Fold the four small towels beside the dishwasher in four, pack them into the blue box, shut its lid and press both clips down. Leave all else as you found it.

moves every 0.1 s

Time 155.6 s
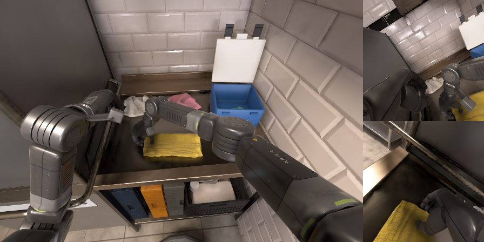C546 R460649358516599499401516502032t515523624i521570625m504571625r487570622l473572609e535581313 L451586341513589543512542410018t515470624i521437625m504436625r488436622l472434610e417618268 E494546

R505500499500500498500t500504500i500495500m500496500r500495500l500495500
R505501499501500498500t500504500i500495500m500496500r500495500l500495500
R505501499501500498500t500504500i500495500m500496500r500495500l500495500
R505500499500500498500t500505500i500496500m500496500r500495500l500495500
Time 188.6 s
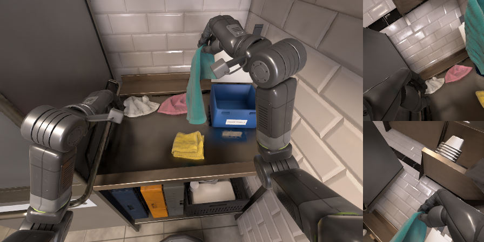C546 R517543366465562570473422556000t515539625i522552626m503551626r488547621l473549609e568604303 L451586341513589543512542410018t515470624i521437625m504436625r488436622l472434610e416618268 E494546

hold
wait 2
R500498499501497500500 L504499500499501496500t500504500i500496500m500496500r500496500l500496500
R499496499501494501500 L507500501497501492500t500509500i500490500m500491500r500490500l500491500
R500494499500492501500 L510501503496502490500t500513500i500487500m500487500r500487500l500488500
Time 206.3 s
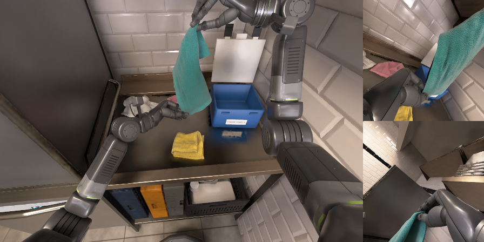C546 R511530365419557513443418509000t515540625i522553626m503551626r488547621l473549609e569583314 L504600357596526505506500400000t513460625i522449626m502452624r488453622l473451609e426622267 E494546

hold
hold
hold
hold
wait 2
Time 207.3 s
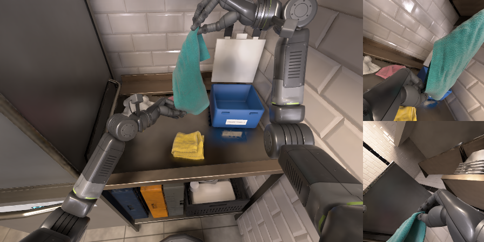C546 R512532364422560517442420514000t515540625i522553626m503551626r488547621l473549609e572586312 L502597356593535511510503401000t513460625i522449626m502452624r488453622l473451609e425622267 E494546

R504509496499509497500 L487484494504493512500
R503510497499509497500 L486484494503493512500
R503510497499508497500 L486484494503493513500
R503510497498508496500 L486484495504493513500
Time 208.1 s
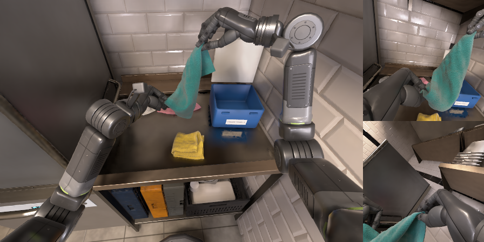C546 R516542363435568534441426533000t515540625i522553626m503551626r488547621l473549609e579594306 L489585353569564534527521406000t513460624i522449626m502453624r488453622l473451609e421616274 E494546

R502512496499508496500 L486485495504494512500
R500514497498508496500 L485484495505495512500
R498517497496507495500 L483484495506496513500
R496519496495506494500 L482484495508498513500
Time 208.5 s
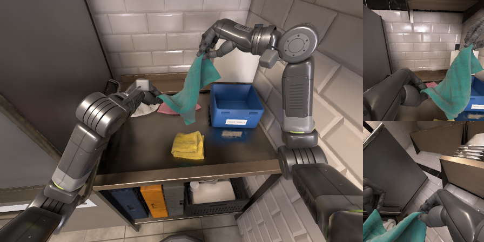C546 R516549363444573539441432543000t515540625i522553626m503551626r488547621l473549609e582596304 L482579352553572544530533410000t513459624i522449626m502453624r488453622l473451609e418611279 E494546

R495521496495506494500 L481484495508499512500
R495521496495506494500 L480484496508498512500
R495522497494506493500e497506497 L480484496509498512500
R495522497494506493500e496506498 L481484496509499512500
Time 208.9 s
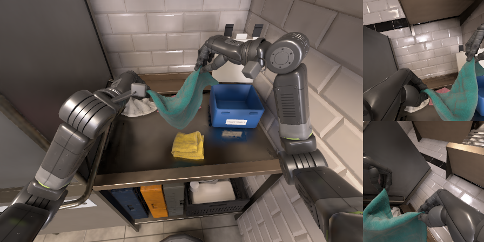C546 R515559362455581537439441553000t515540625i522553626m503551626r488547621l473549609e582599302 L473573351538575555524549416000t513459624i522449626m502453624r488453622l473451609e411606280 E494546

R494522496495506494500 L481484495508499512500e480487499
R494522496495506494500 L481484495508498512500e480487498
R495522497495506494500 L481484496509498512500e481488496
R495521497495506494500 L482486496508499511500
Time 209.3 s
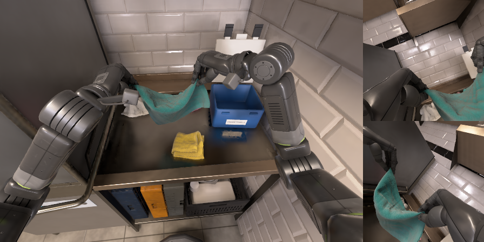C546 R513570361466588534440452563000t514540625i522552626m503551626r488547621l473549609e581601300 L464566350522572565515563424000t513459624i522449626m502453624r488453622l473451609e402601279 E494546

R496516497496504495500 L485488496506499509500
R498510498497503497500 L490491497504499506500
hold
R500500499
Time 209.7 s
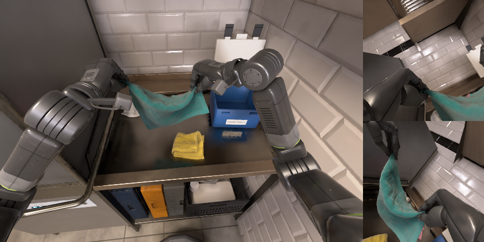C546 R512576360472591532441458569000t514540625i522552626m503551626r488547621l473549609e581602300 L459562349515570570510569429000t513459624i522449626m502453624r488453622l473451609e398598277 E494546

L501499499
hold
L500499499501500500500
hold
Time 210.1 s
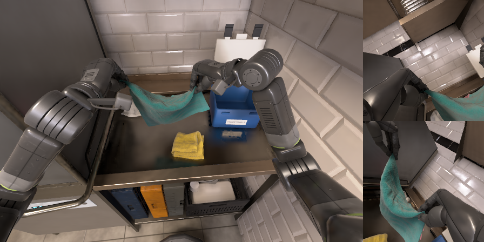C546 R512576360472591532441458569000t514540625i522552626m503551626r488547621l473549609e580602300 L459562349515570570510570429000t513459624i522449626m502453624r488453622l473451609e398598277 E494546

hold
hold
hold
hold
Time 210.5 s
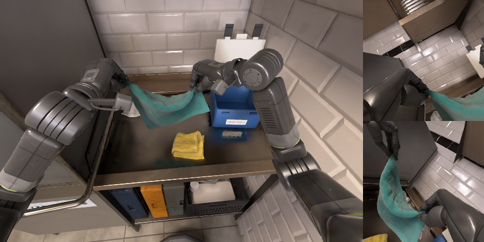C546 R512576360472591532441458569000t514540625i522552626m503551626r488547621l473549609e580602300 L459562349515570570510570429000t513459624i522449626m502453624r488453622l473451609e398598277 E494546

hold
hold
hold
hold
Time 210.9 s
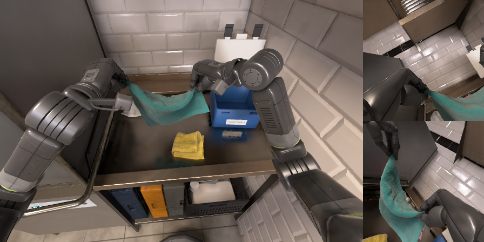C546 R512576360472591532441458569000t514540625i522552626m503551626r488547621l473549609e580602300 L459562349515570570510570429000t513459624i522449626m502453624r488453622l473451609e398598277 E494546

hold
hold
hold
hold
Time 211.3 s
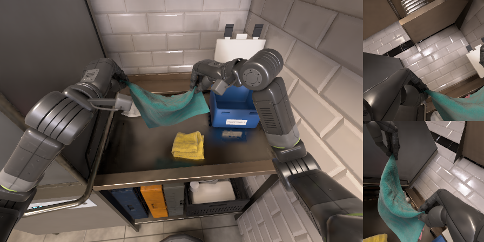C546 R512576360472591532441458569000t514540625i522552626m503551626r488547621l473549609e580602300 L459562349515570570510570429000t513459624i522449626m502453624r488453622l473451609e398598277 E494546

hold
hold
hold
hold
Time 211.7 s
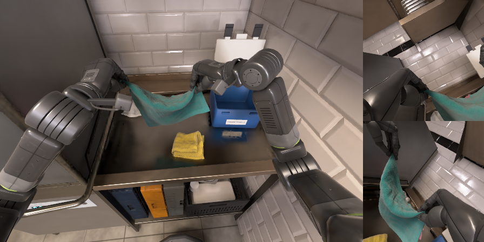C546 R512576360472591532441458569000t514540625i522552626m503551626r488547621l473549609e580602300 L459562349515570570510570429000t513459624i522449626m502453624r488453622l473451609e398598277 E494546

Rt504531484i497481491m501493495r499504501l499503501
Rt502509495i499500499m501506499r499511501l497512501
Rt501488499i499514500m501516500r500521501l498523501
Rt501481500i500518499m501521501r499521500l500520500
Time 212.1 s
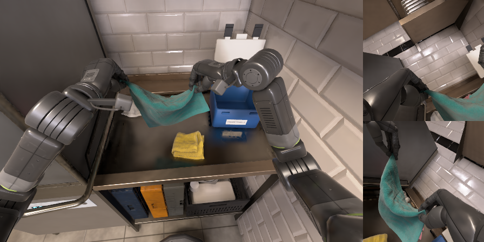C546 R512576360472591532441458569002t513540623i522558627m504557625r487557622l470560611e580602300 L459562349515570570510570429000t513459624i522449626m502453624r488453622l473451609e398598277 E494546

Rt502478501i499518498m500519500r501514499l502512499
Rt501487500i499513497m500513499r501507499l502506499
Rt500496500i499508498m500507499l501503499
Rt500501500
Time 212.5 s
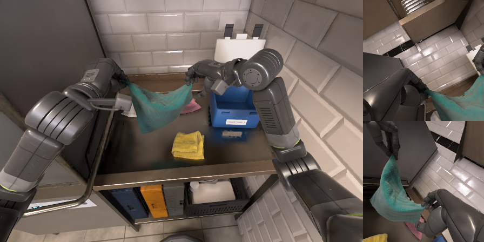C546 R512576360472591532441458569041t515520624i521576624m504576625r488572622l473574610e580602300 L459562349515570570510570429000t513459624i522449626m502453624r488453622l473451609e398598277 E494546

Ri499501500m500501500
Ri499499500m500499500
Ri500498501m500498500
Ri500497501m500497500
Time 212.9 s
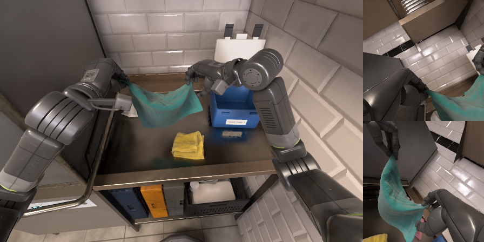C546 R512576360472591532441458569040t515521624i520577624m504577625r488572622l473575609e580602300 L459562349515570570510570429000t513459624i522449626m502453624r488453622l473451609e398598277 E494546

Ri500496501m501496500
hold
Ri500497500m501497500
Ri500498500
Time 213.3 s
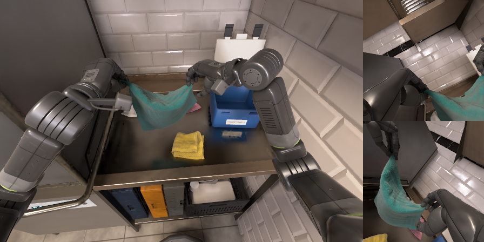C546 R512576360472591532441458569036t515521624i521573625m504573625r488572622l473575609e580602300 L459562349515570570510570429000t513459624i522449626m502453624r488453622l473451609e398598277 E494546

Ri500498501m500498501
hold
hold
hold
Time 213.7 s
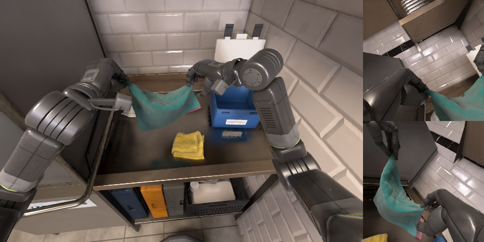C546 R512576360472591532441458569035t515521624i521571626m504571626r488572622l473575609e580602300 L459562349515570570510570429000t513459624i522449626m502453624r488453622l473451609e398598277 E494546

hold
hold
Ri500501500m500500499
hold
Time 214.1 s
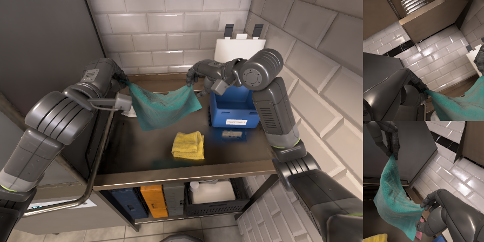C546 R512576360472591532441458569035t515521624i521571626m504571626r488572622l473575609e580602300 L459562349515570570510570429000t513459624i522449626m502453624r488453622l473451609e398598277 E494546

hold
Ri500501499
hold
Rm500501500
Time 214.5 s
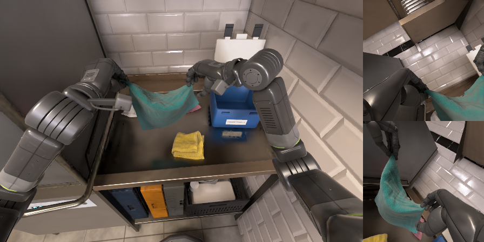C546 R512576360472591532441458569035t515522624i521572625m504571625r488572622l473575609e580602300 L459562349515570570510570429000t513459624i522449626m502453624r488453622l473451609e398598277 E494546

hold
hold
hold
hold
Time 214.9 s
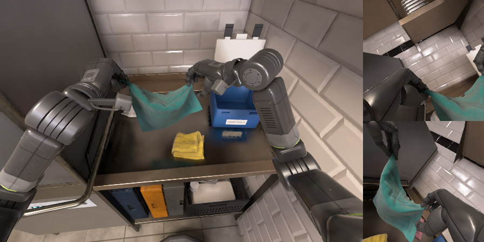C546 R512576360472591532441458569036t515522624i521572625m504572625r488572622l473575609e580602300 L459562349515570570510570429000t513459624i522449626m502453624r488453622l473451609e398598277 E494546

hold
Ri500499501
hold
hold
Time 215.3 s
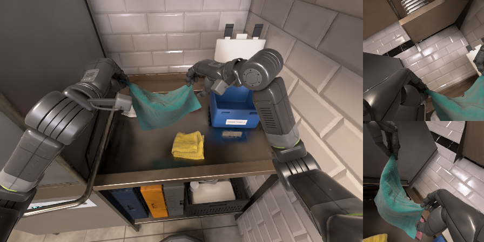C546 R512576360472591532441458569036t515522624i521572626m504572625r488572622l473575609e580602300 L459562349515570570510570429000t513459624i522449626m502453624r488453622l473451609e398598277 E494546

hold
Rm499500500
hold
hold
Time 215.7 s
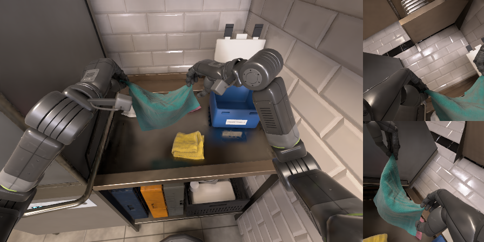C546 R512576360472591532441458569035t515522624i521572626m503572625r488572622l473575609e580602300 L459562349515570570510570429000t513459624i522449626m502453624r488453622l473451609e398598277 E494546

hold
Rm501500500
hold
hold
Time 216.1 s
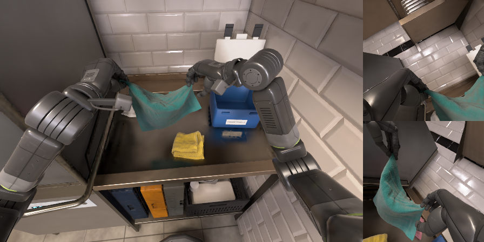C546 R512576360472591532441458569035t515522624i521571626m504572625r488572622l473575609e580602300 L459562349515570570510570429000t513459624i522449626m502453624r488453622l473451609e398598277 E494546

Ri500500499
hold
Ri500501499
hold
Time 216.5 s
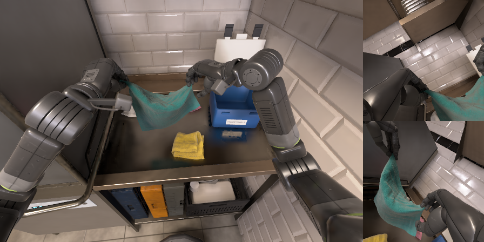C546 R512576360472591532441458569035t515522624i521572625m504572625r488572622l473575609e580602300 L459562349515570570510570429000t513459624i522449626m502453624r488453622l473451609e398598277 E494546

hold
hold
hold
Ri500500501
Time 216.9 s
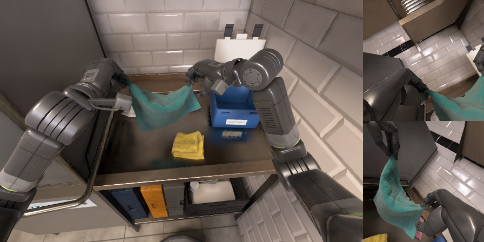C546 R512576360472591532441458569036t515522624i521572625m504572625r488572622l473575609e580602300 L459562349515570570510570429000t513459624i522449626m502453624r488453622l473451609e398598277 E494546

hold
Rm500499501
hold
Rm500499500
